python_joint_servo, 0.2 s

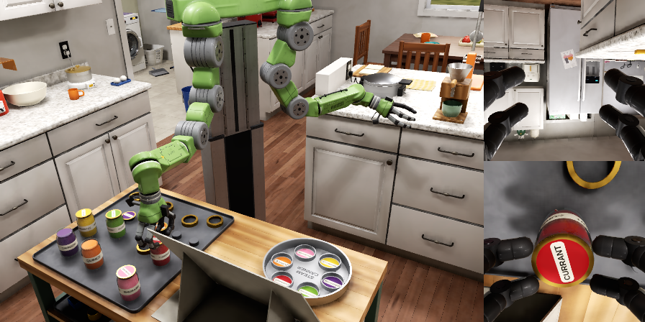R joints 49 5 45 53 133 130 -42, 387 -558 87, 0 0 -100, -58 82 0, 44, tips 19 -31 130, 18 29 130, -18 29 130, -18 -30 130. L joints 80 -31 48 78 74 -60 -138, 329 635 166, 77 54 -35, -57 82 0, 67, tips 18 42 147, 18 -42 147, -18 -42 147, -18 42 147. Torso joints 824. Base. Camera 1420 -846 883, -77 44 -46, 52 85 -5
right.servo_j([0.864, 0.091, 0.789, 0.924, 2.318, 2.267, -0.727])
right.gripper.move(0.044)
right.move_thumb(0.019, -0.031, 0.130)
right.move_index(0.018, 0.029, 0.130)
right.move_middle(-0.018, 0.029, 0.130)
right.move_ring(-0.018, -0.030, 0.130)
left.servo_j([1.389, -0.533, 0.844, 1.369, 1.285, -1.043, -2.401])
left.gripper.move(0.067)
left.move_thumb(0.018, 0.042, 0.147)
left.move_index(0.018, -0.042, 0.147)
left.move_middle(-0.018, -0.042, 0.147)
left.move_ring(-0.018, 0.042, 0.147)
torso.move(0.824)
base.move(0.000, 0.000, 0.000)

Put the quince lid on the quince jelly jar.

right.gripper.move(0.048)
right.move_thumb(0.019, -0.033, 0.130)
right.move_index(0.018, 0.031, 0.130)
right.move_middle(-0.018, 0.032, 0.130)
right.move_ring(-0.018, -0.032, 0.131)
left.gripper.move(0.068)
